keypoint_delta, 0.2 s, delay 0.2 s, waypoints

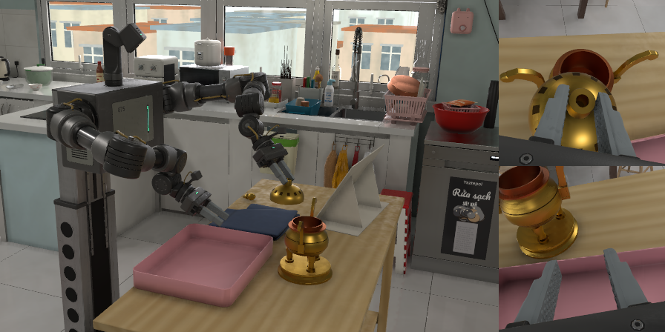R -71 650 1629, 83 49 -26, -28 -2 -96, 44. L 132 550 1728, 56 68 -47, -64 0 -77, 27. Base. Camera 842, 1 28 96, 100 -2 0

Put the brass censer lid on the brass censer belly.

R500499500500500501500500501 L552506448513498515479498473 B500500500
